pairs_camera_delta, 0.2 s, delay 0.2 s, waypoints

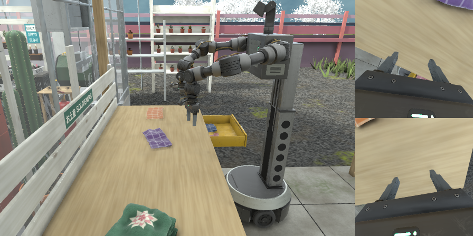R 37 -125 1992, 0 93 36, -4 -36 93, 80. L 86 21 1555, -1 93 36, -34 -34 88, 79. Base. Camera 1486, 0 -93 -36

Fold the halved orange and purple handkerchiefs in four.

R: position x=+1 y=-1 z=+0 rotation rx=-0.4 ry=-0.1 rz=+0.1 | L: position x=+0 y=-1 z=+0 rotation rx=+0.0 ry=+0.0 rz=+0.1 | base forward=+100 left=+0 turn_left=+0.2
